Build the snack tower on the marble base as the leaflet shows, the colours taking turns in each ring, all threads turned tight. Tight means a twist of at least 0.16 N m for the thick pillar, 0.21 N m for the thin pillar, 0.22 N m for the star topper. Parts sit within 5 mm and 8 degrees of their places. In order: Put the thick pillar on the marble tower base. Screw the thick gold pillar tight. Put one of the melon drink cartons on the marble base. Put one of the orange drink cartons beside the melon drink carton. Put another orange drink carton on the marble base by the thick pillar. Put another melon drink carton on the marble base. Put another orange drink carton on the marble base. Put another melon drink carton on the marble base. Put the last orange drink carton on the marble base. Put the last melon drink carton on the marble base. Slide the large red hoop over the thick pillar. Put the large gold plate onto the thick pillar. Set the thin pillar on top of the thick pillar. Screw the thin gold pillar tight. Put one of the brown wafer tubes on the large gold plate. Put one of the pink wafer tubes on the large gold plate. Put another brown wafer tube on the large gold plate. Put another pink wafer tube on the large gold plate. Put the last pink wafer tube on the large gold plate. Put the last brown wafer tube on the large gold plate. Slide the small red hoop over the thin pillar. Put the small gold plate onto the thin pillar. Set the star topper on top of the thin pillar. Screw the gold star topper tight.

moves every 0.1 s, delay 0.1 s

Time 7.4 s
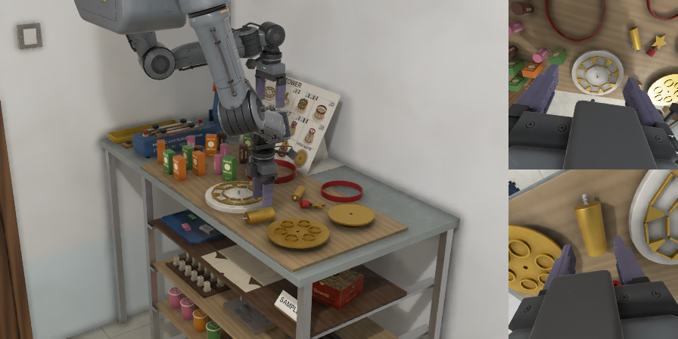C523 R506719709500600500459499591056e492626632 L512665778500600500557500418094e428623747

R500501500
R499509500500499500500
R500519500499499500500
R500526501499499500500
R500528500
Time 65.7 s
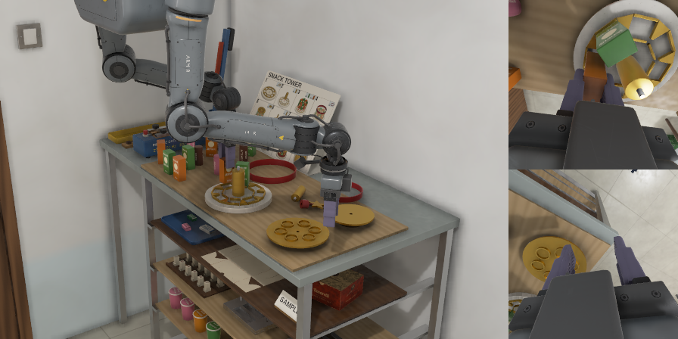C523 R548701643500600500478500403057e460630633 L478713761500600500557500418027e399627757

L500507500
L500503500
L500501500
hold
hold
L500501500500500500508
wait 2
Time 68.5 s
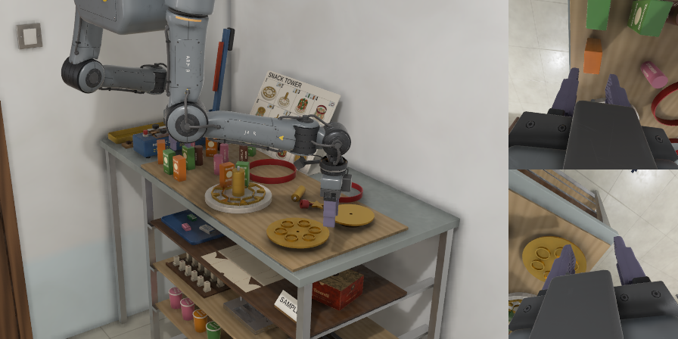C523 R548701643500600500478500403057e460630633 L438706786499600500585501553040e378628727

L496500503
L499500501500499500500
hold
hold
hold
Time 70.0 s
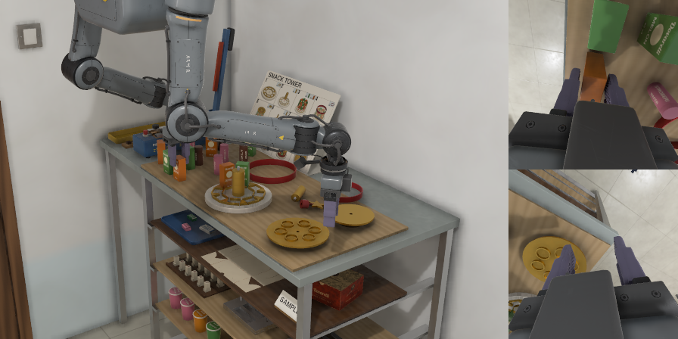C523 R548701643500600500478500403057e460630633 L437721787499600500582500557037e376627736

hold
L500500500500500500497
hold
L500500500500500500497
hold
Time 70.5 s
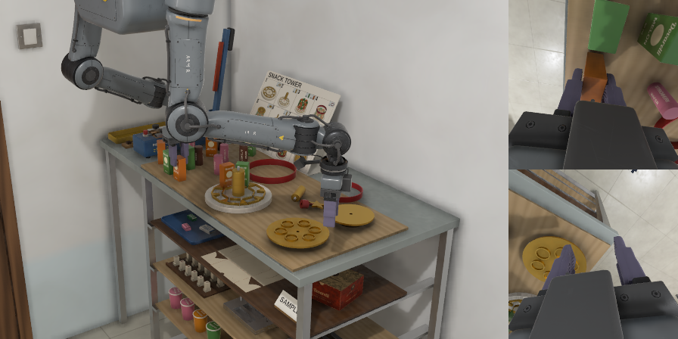C523 R548701643500600500478500403057e460630633 L437721787500600500582500557028e376627736

L500500500500500500497
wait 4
L500491500
L501480499500501500500
L507467494500505499500
L514457487500510500500
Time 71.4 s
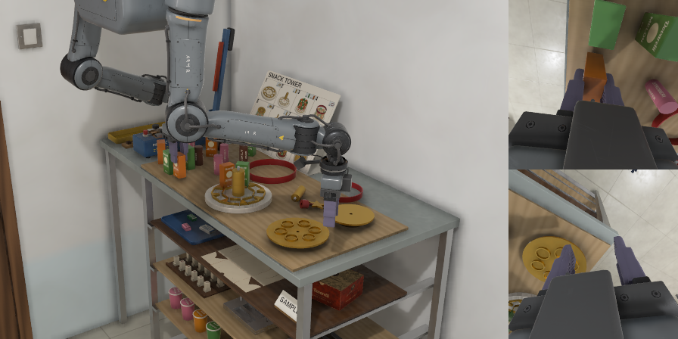C523 R548701643500600500478500403057e460630633 L437717787499600500583500556027e375627734

L523458479500518500500
L533465472500525500500
L539473466500529501500
L541479464500531501500
L542482464500531500500
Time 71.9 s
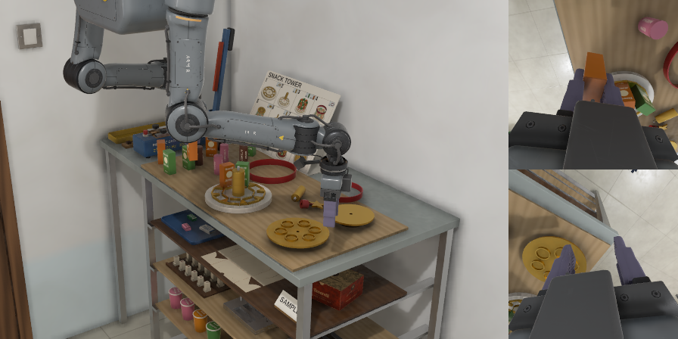C523 R548701643500600500478500403057e460630633 L451697774500600501598500522027e381628726

L542482463499531500500e529504500
L542481462499531500500e534503496
L543481462500531500500e535502494
L542482463500531500500
L542483464499531500500
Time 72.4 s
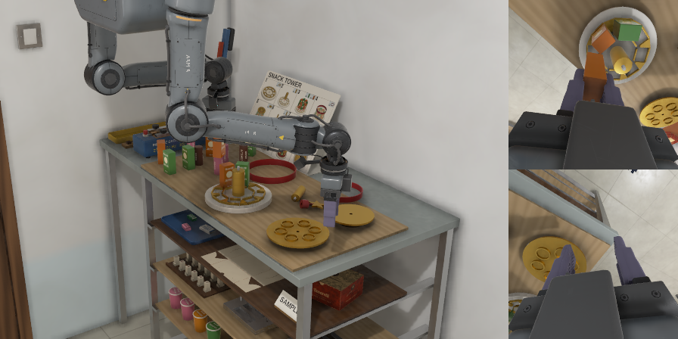C523 R548701643500600500478500403057e460630633 L475686753500600501593501462027e395630726

L539486465499530500500
L535493469500527500500
L527504477500519500500
L518515484499513500500
L508524492
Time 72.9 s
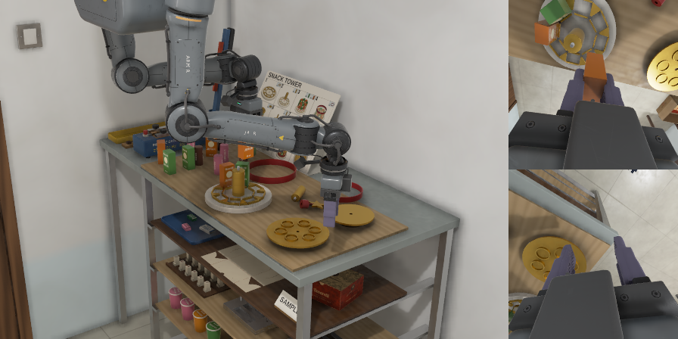C523 R549701643500600500478500403057e460630633 L495682736500600501562501421027e413628727

L502528498500501499500
L499523501500500499500
L499515502
L500508501
L500504500e502499506
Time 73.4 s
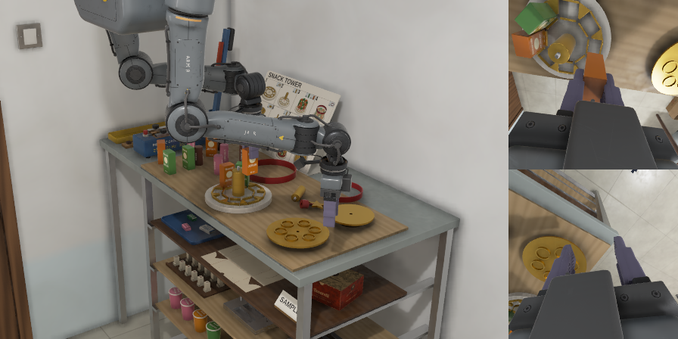C523 R548701643500600500478500403057e460630633 L497693734500600501556500417027e414628740

L499502500
hold
hold
hold
L501509500
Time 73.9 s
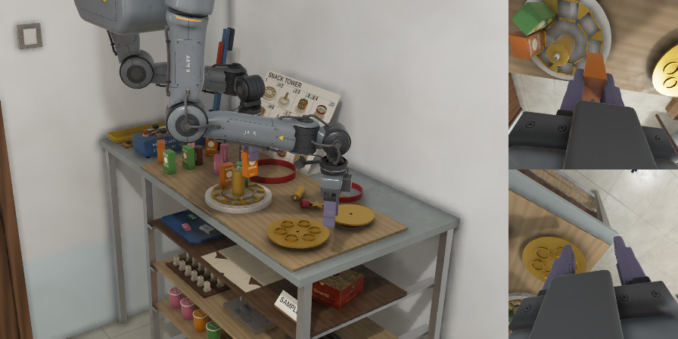C523 R548701643500600500478500403057e460630633 L496695734500600500557500418027e414628741

L501520500
L501529501
L500534500
L500531501
L500525500
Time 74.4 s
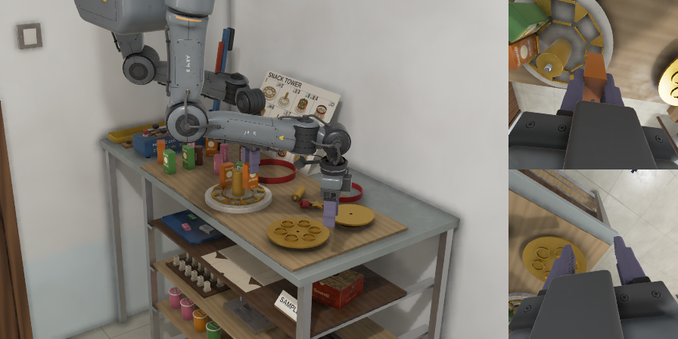C523 R548701643500600500478500403057e460630633 L497705734500600501557500418027e417626749

L500518500
L499512500
L500507501
L500503501
L500501500
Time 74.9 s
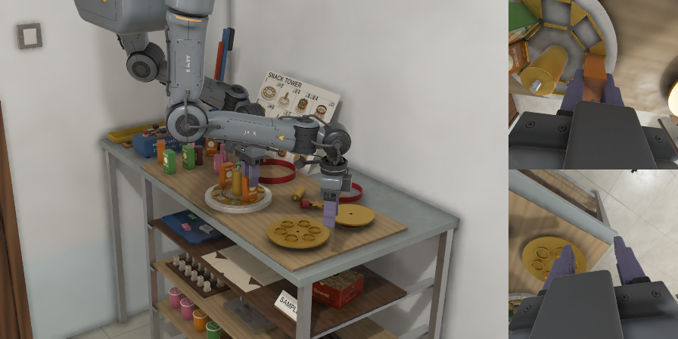C523 R548701643500600500478500403057e460630633 L497716734500600500557500418027e419625752

hold
hold
hold
L500500500500500500508
hold
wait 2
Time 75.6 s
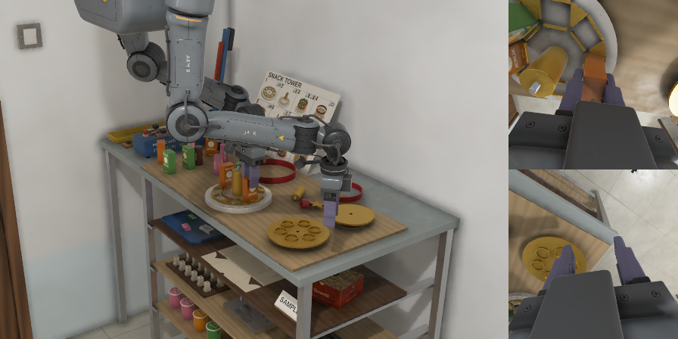C523 R548701643500600500478500403057e460630633 L497717734500600500557500418029e420625752

L500495500
L500486499
L498475501500499500500
L496464503500497500500
L489465511500493501505e482506486
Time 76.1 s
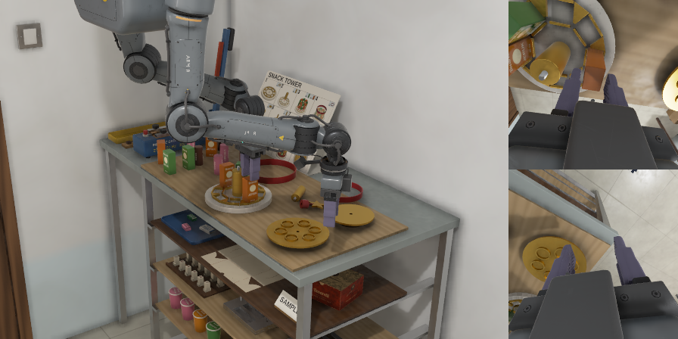C523 R549701643500600500478500403057e460630633 L496708734501600500558500418035e417626751

L479477521500486501500
L469489531500480501500
L460498537500475500500
L456502541500472500500
L455504543500471501500
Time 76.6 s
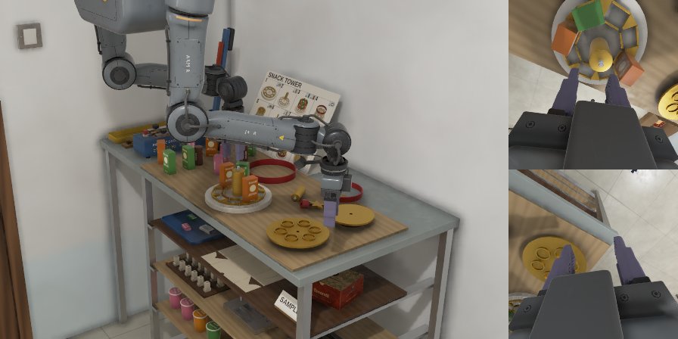C523 R548701643500600500478500403057e460630633 L481699749501600500582500443040e401629743

L456504542500471500500
L456503542500471500500e472498491
L456503542501471501500e478498490
L457502542501471500500e483498487
L456503541500471500500e489498486
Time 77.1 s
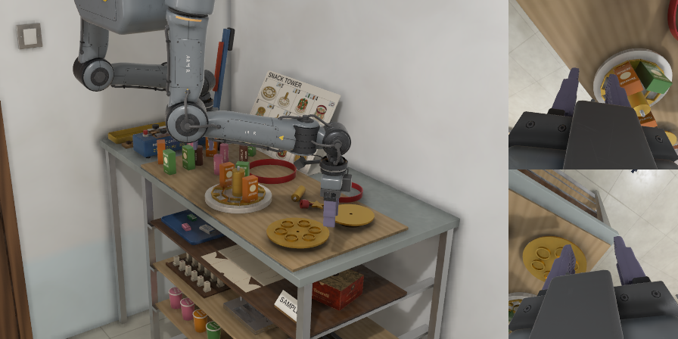C523 R549701643500600500478500403057e460630633 L456701773500600500600500496040e383629737

L456503542500472500500
L459502540500473500500
L461502538500474501500
L468503532501478501500
L476503524501484500500
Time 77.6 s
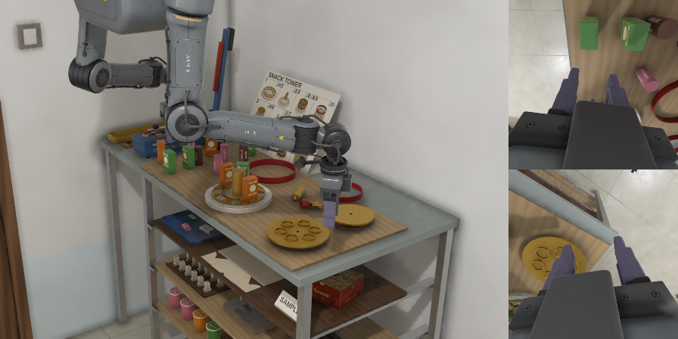C523 R548701643500600500478500403057e460630633 L433703795500600499588500547040e382629730

L484504515500490500500
L492507508500495500500
L497507504501498501500
L499504501
L500502500500500500500
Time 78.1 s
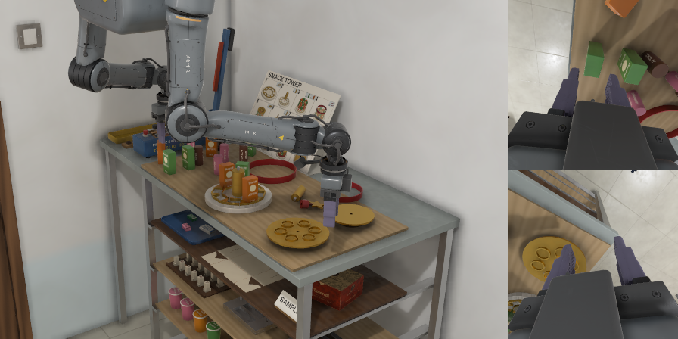C523 R548701643500600500478500403057e460630633 L427706801499600500581500558040e382629732

hold
hold
hold
L501509500500501500500
L501519500500502500500e487497515
L499526501500502500500e485497519
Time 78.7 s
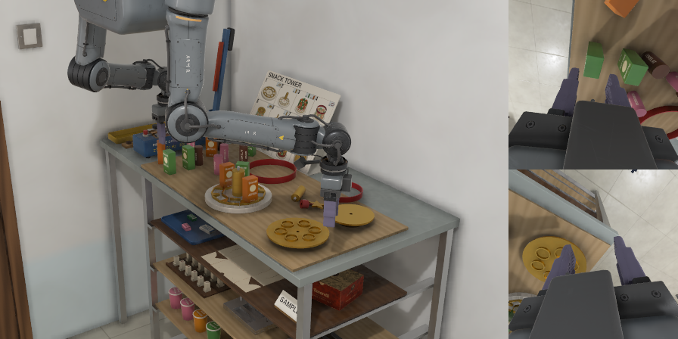C523 R548701643500600500478500403057e460630633 L427708801500600500582500558040e380628733

L499528501
L500523500
L501514500500500499497
L500508500
L500504500
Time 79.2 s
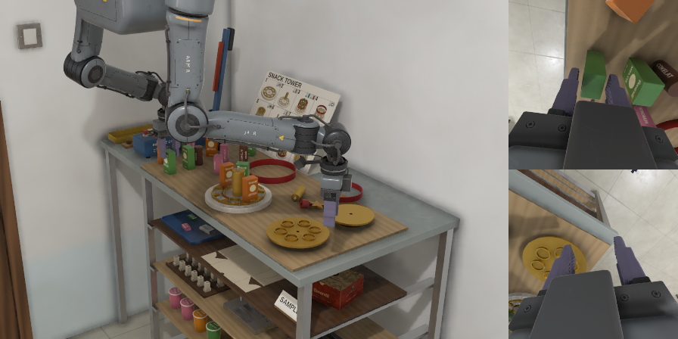C523 R548701643500600500478500403057e460630633 L427720801500600500583500556040e376627741

L500502500501500500497
L500500500
hold
L500500500500500500497
hold
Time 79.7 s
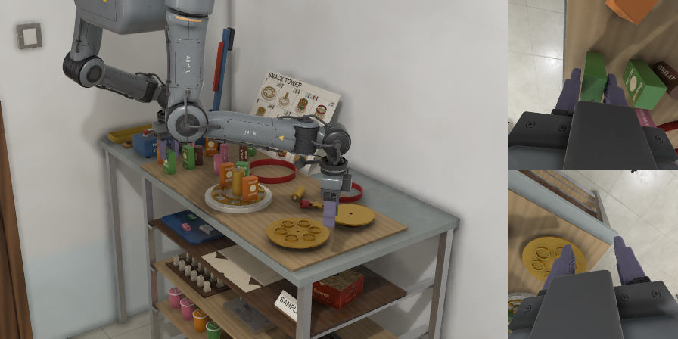C523 R548701643500600500478500403057e460630633 L427721801500600501582499557035e376627741

L500500500500500500497
hold
L500500500500500500497
hold
hold
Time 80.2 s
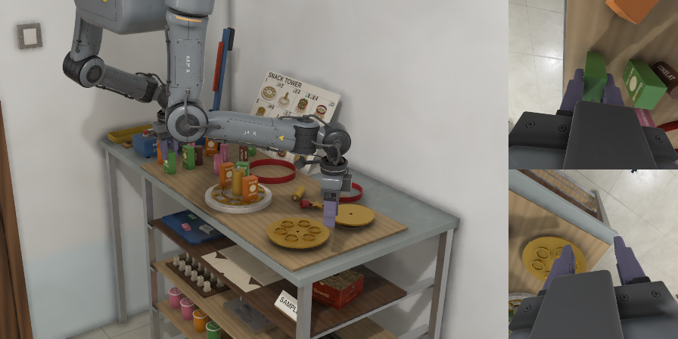C523 R548701643500600500478500403057e460630633 L427721801500600501583499556028e376627741

hold
L500492499
L502482497500501500500
L509474490500505500500
L518470481500509500500
L526473470499513501500
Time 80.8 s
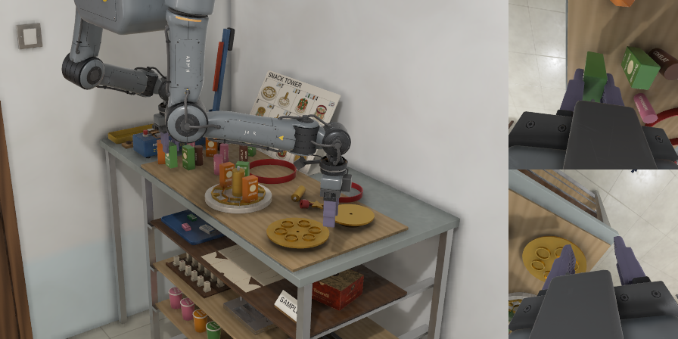C523 R548701643500600500478500403057e460630633 L430712798501600501585499552027e376628737

L532479462499516501500
L536481459500518500500e501500493
L536481459500518500500
L536481460500518500500
L536482459500518500500
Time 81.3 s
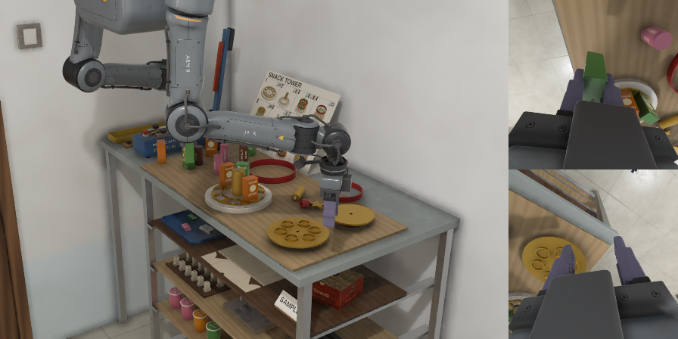C523 R548701643500600500478500403057e460630633 L448700777500600501597500523027e378628730

L536482459500518500500
L535482461499518500500
L531485465499516500500
L526489470500513500500
L518497479500509500500
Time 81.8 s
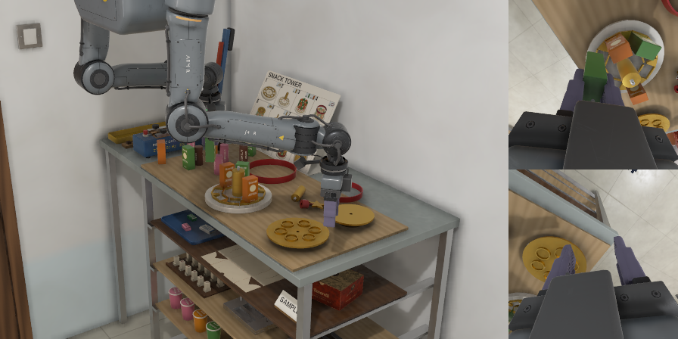C523 R549701643500600500478500403057e460630633 L467691756500600501599500490027e386629728

L512504487499506500500
L506508493
L502509498500501499500
L500507500
L499504501500500500500
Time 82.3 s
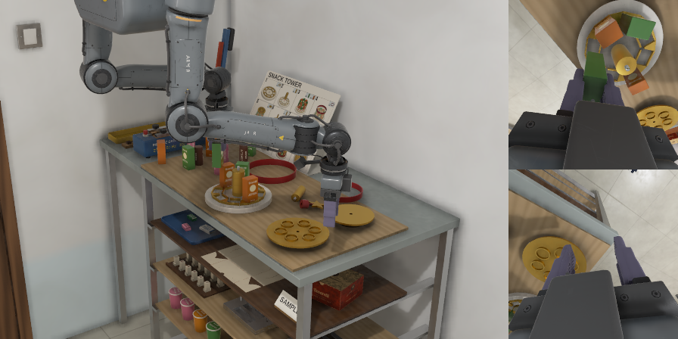C523 R548701643500600500478500403057e460630633 L471694751500600501598500482027e388630732

hold
hold
hold
L500509499
L500520499
L500529501e500498532
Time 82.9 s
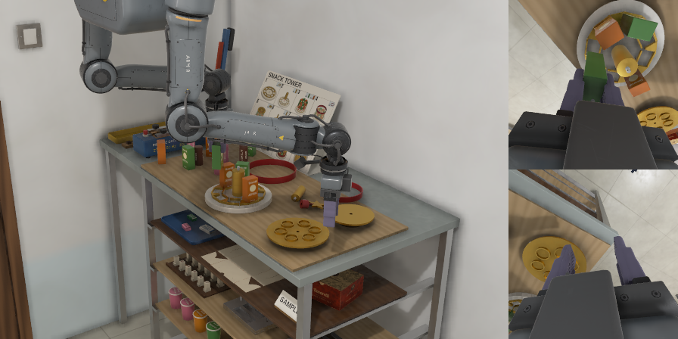C523 R548701643500600500478500403057e460630633 L471696750500600500598500482027e388630735

L501534501e503497533
L500531501e504497525
L499525499e504498516
L500518500e503499510
L500512501e503499506
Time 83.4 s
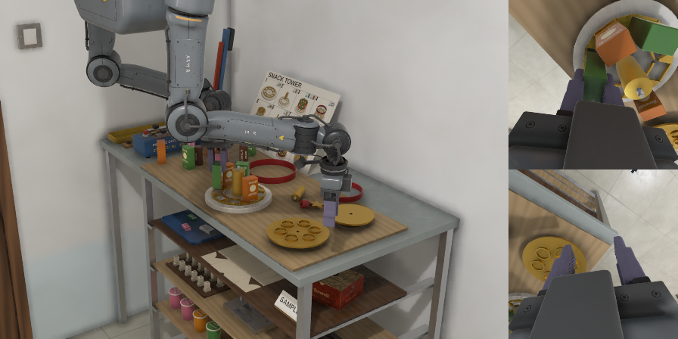C523 R548701643500600500478500403057e460630633 L471711750500600500598500482027e389628749

L500507500e502499504
L500504500
hold
hold
L500500500500500500507
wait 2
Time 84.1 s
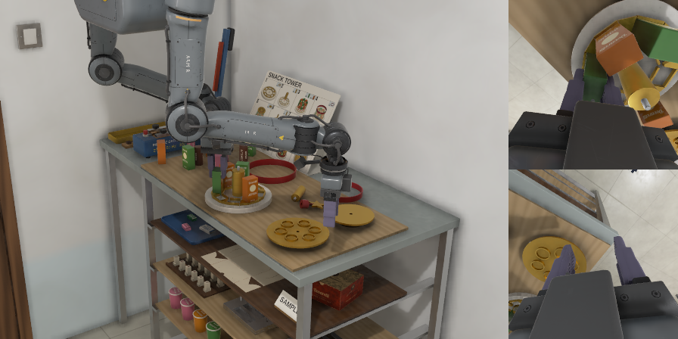C523 R548701643500600500478500403057e460630633 L471717751500600500598500482027e390628751

hold
hold
hold
L500499499
L500490499
L500480500500500500506
